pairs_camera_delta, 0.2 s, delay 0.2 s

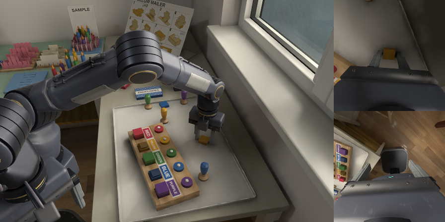R -204 200 453, 2 77 63, -64 50 -59, 110. L 135 99 931, 2 78 63, 90 26 -36, 44. Base. Camera 688, -2 -77 -63

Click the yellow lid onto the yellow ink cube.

R: position x=+0 y=+0 z=+0 rotation rx=+0.0 ry=+0.0 rz=-0.1 | L: position x=+0 y=+1 z=+1 rotation rx=+0.0 ry=+0.0 rz=+0.0 grip=-23 | base forward=+0 left=+0 turn_left=+0.0
